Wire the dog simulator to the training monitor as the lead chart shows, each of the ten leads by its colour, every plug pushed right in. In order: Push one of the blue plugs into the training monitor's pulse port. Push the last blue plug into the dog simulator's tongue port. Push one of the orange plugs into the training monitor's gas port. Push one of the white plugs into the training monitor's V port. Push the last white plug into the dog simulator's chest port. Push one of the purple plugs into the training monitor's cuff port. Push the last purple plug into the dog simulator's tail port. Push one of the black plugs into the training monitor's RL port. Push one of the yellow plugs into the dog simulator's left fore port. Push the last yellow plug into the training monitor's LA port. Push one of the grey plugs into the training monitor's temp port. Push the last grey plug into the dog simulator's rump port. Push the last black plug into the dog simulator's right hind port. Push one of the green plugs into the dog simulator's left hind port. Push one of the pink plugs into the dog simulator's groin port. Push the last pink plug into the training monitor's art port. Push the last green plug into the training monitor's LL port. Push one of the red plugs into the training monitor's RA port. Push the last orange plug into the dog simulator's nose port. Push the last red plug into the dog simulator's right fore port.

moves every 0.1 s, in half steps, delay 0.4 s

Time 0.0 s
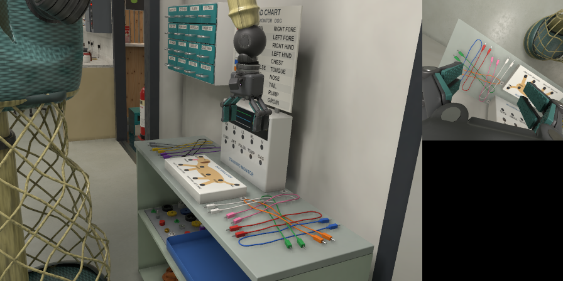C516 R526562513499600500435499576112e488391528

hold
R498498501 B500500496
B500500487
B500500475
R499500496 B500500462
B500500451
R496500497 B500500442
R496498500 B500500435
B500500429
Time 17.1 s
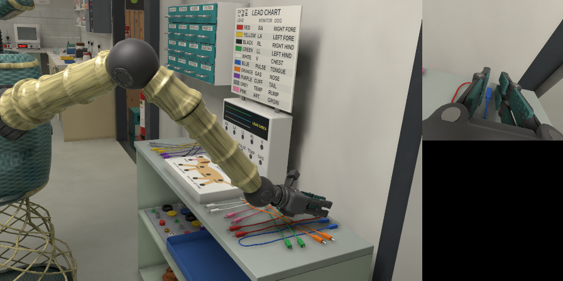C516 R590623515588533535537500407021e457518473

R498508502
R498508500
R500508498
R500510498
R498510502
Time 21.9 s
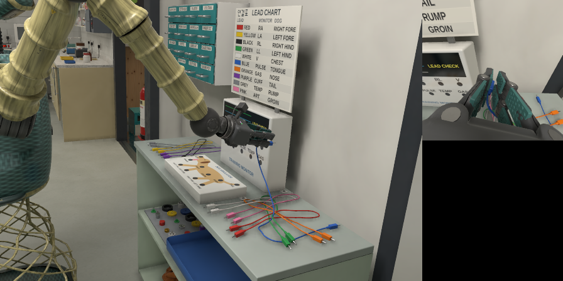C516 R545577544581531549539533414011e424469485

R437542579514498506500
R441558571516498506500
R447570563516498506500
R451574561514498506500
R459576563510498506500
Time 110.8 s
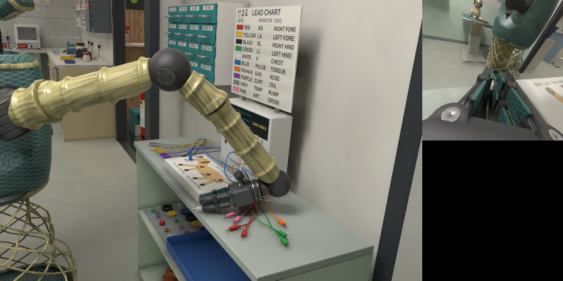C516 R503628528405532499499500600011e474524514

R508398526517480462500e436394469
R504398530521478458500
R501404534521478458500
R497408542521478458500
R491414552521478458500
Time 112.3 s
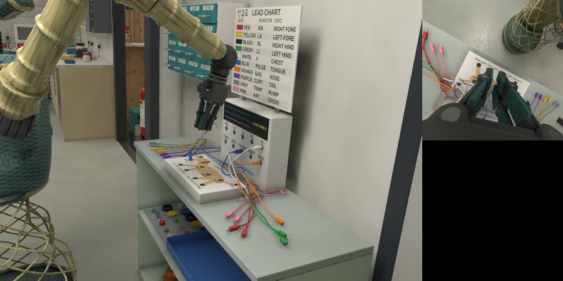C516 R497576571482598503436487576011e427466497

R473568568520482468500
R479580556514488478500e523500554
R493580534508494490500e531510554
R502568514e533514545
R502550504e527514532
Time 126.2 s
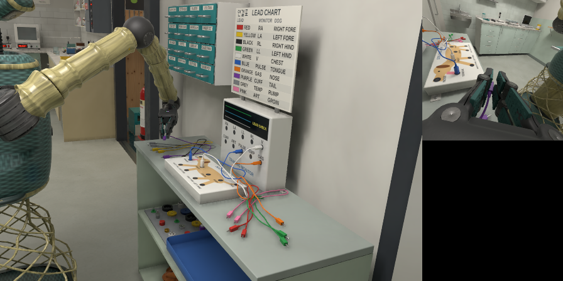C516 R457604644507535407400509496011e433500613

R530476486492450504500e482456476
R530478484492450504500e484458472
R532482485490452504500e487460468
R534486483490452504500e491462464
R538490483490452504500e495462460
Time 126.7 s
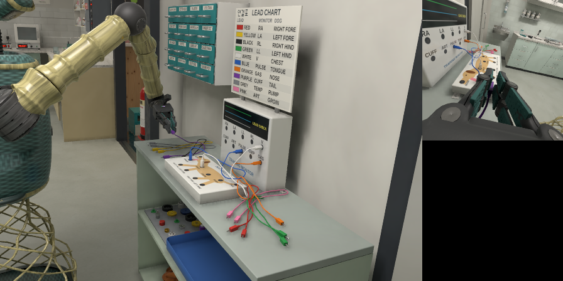C516 R465597640548531418413505450011e427488607

R538494481488452506500e497466458
R538502481488452506500e501472458
R538508481488450506500e505474458
R534514483486452506500e509480460
R534518483486452504500e511484460
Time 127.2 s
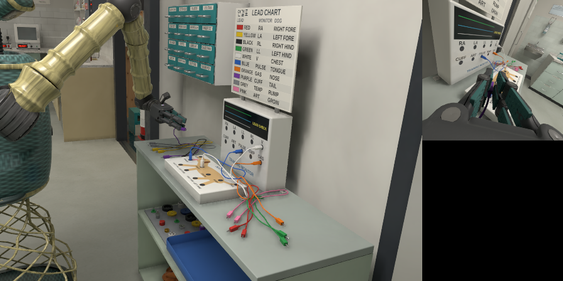C516 R475593636579527445444495417011e425478597

R536520483486452504500e515488458
R536522485486452504500e517490456
R536522487486452504500e521492452
R536522489486452504500e525496450
R540522493486454504500e531500448
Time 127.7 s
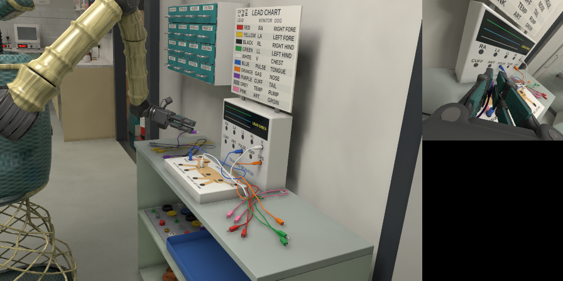C516 R485596631595526483488482403011e427473587

R544522499486458502500e533506451
R546520509490470502500e531512466
R546516517496484502500e526516484
R538510519e518514496
R528504512
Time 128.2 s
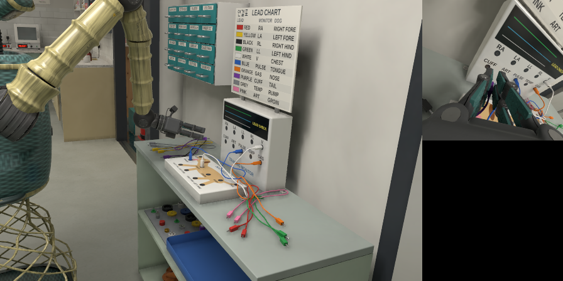C516 R494602628594529518527470409011e432473577

R520500508
R512498506
R506498504
hold
hold
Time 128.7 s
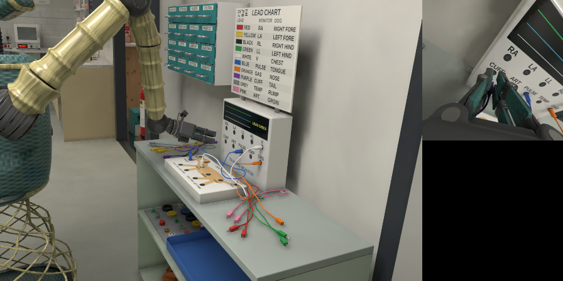C516 R505605632590531531541466415011e438476572

R500500500
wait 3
R502500500
R506500502
R508500502498498500500
R508500502
R508500504
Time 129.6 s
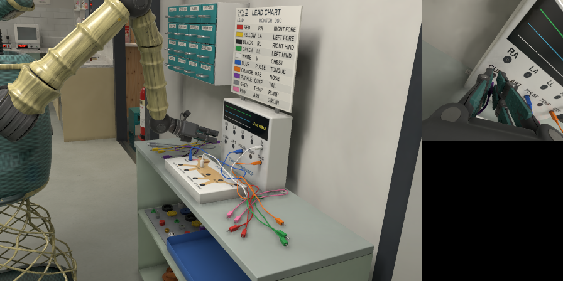C516 R507605633590530531540466415011e439476573

R510500504
R510500504
R508500504
R508500504
R508500506
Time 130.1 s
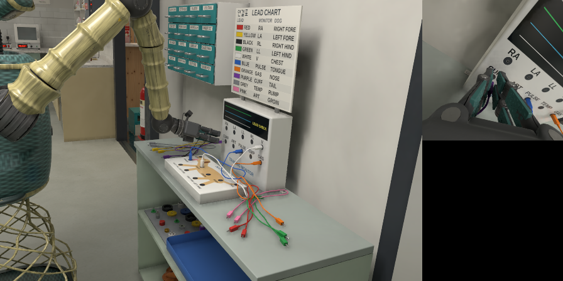C516 R509606634590531531541465416011e439477573

R510500506
R512500506
R514500506
R512500506
R516500506
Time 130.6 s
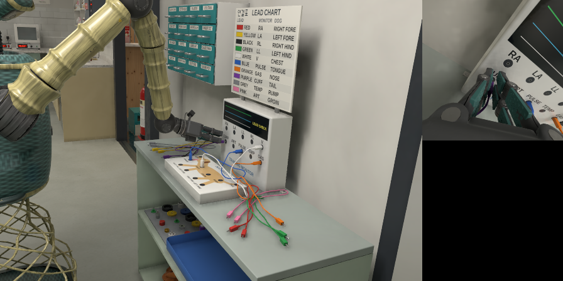C516 R511606635590531531541465416011e439477573

R518500508
R518502508
R500500500500500500500
hold
hold
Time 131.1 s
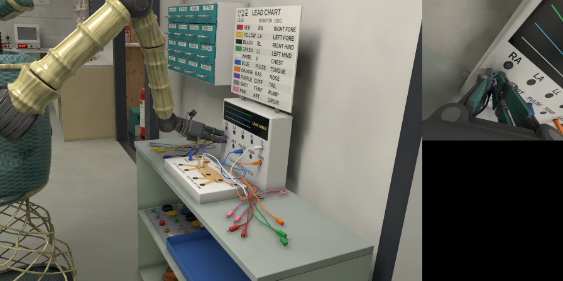C516 R513605635590532531541465416011e439478573

hold
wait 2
R500500500502500498500
hold
R502500500500500500516
hold
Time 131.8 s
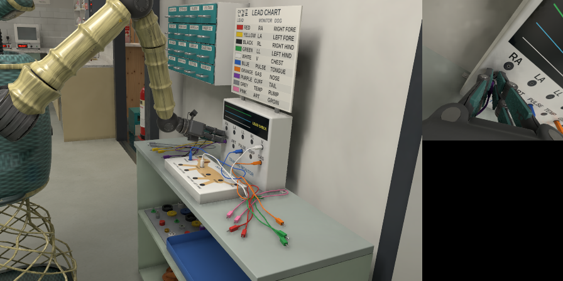C516 R513606636590532531541465416011e439478574

R500500502
hold
R498498500
R492498496
R488500494
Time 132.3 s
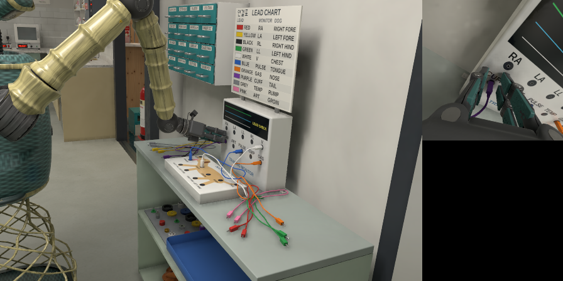C516 R514606636590531531541466416027e440478573

R490500496
hold
hold
hold
hold
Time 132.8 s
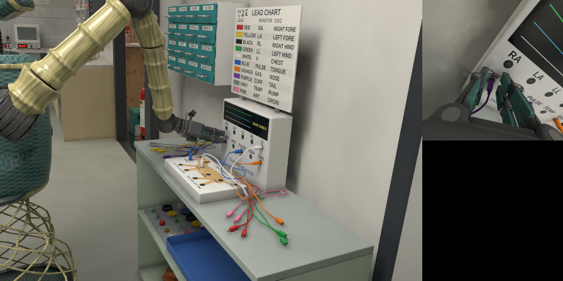C516 R512606635590531531541466416027e439477573

R482492492
R462482483500502500500
R442470479504510498500
R434464481508522498500e458468511
R442468487512534498500e458478531
R454472495514544496500e461490547
R458476501516550496500e465498553
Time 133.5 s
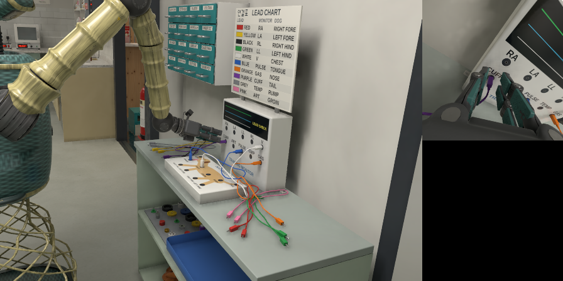C516 R508604633590531531541466415027e437475573

R460476503516552496500e469502552
R462474505516550496500e473504548
R462476507516550494500e479506544
R462476509514550494500e483510540
R462476511514552494500e485512536
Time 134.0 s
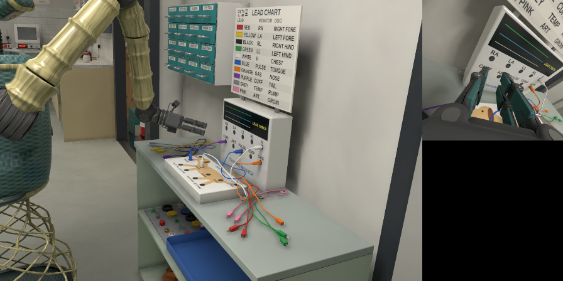C516 R492595630596527499505478403027e425470583

R462476511514552494500e489514534
R462480513512550496500e493516534
R460484511512550494500e497518534
R458490509512552494500e499522534
R456494509512552494500e502524532
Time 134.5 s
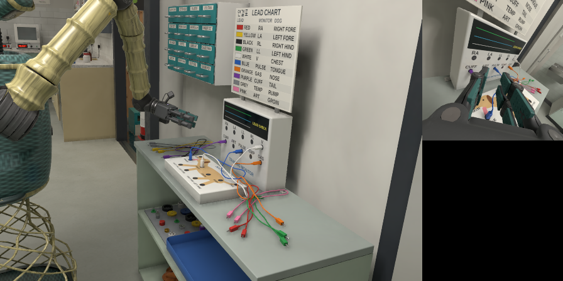C516 R483588632589525462463491407027e421471592

R456498507510550496500e506526528
R458504505508552496500e510528526
R460508503508552496500e514530522
R460514501508552496500e518528518
R460516499508552496500e520528514
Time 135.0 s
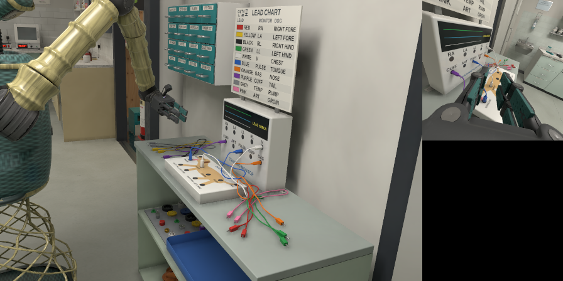C516 R470584635561529426422504438027e420477601

R462520499506552498500e522528510
R464522497506554498500e526528504
R466524497506554498500
R468526498504552500500
R470528498504552502500
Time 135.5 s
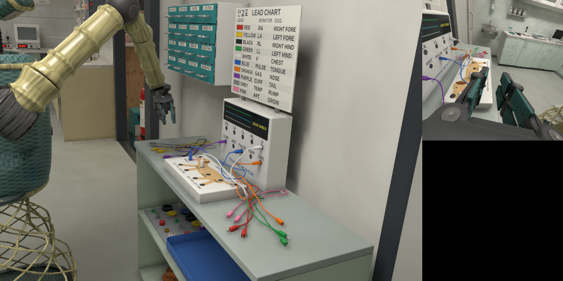C516 R460587635525533409403510477027e423483605

R472532500504554502503
R474534502504554504500e542528481
R478536508504552504508e544530479
R488538512504552506500
R496540518502554506505
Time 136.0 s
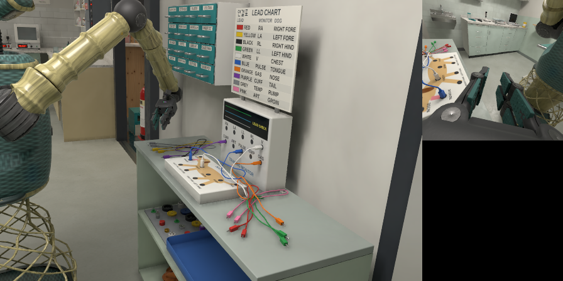C516 R449595634475537411405510531027e432491605

R510538522502554508500
R522536528504552510511
R535538539504546510500
R549544547502536508503
R553550551500522504500
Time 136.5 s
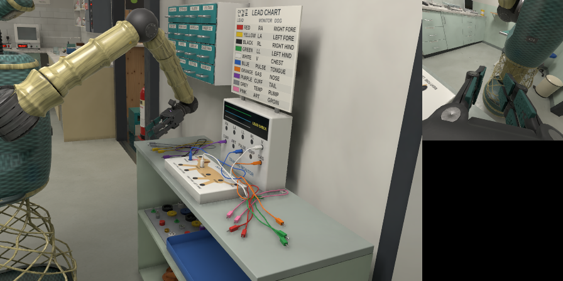C516 R446605638434537434431505572040e444501599

R549550547
R536542531
R522532514
R512524504
R504516502
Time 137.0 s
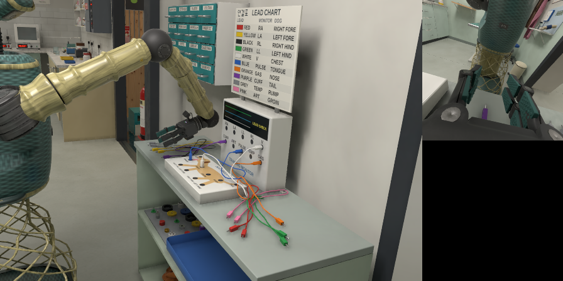C516 R456615648415532458456500590054e453516599

hold
R498502500
hold
hold
hold
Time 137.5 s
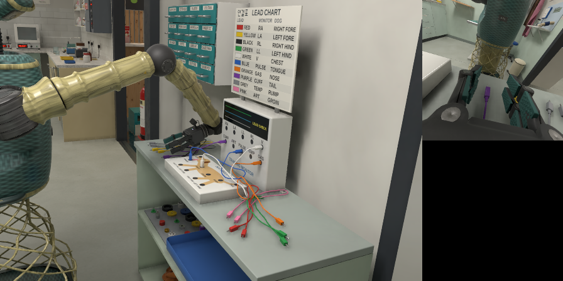C516 R462623652415532459456500590054e456527603

R500500498500498500469
R498504496500494500500
R494506496500492500500
R494508498500490500500
R496508498
R498510498500498500500
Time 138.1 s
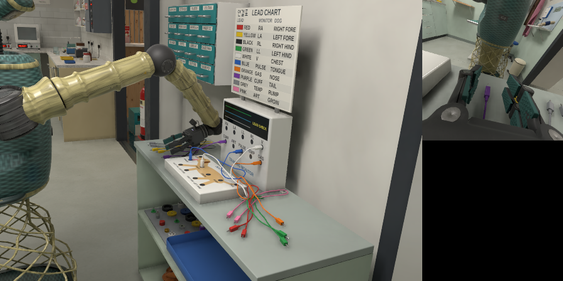C516 R462623652415532458456500590052e456527603

R500510498
R500510500
R500510500
R500510500
R500510500
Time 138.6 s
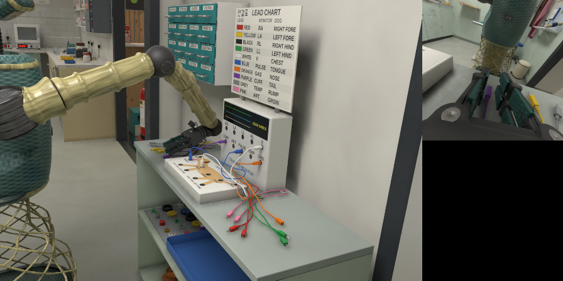C516 R461626651418532453451500587023e455528605

R498510500
R498512500
R500512500
R500500500
hold
